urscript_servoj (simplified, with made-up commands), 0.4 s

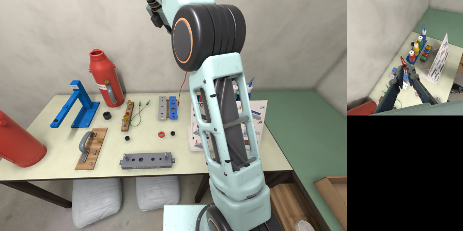R joints -20 35 7 48 -37 84 69, 676 110 543, 41 -41 -81, -70 -71 1, 12. Torso joints 425. Base. Head 0 47. Camera 0 135 781, 68 0 -73, 0 -100 0
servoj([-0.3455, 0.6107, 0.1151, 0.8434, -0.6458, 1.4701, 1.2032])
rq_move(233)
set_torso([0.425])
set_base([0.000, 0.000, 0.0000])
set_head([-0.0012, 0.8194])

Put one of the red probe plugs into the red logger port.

servoj([-0.3030, 0.6399, 0.1217, 0.8020, -0.6372, 1.4224, 1.1164])
rq_move(255)
